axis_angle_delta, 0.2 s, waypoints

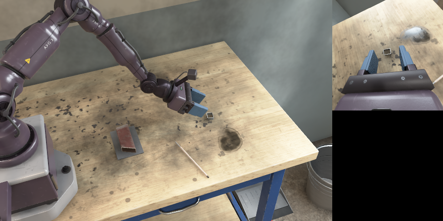R 529 92 66, 81 -23 -54, -28 -96 0, 54. Camera 217 -669 805, 19 71 -68, 95 -31 -6

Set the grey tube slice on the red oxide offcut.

position: 1.0 0.1 0.0; rotation: 0.00 0.00 1.00 3.5
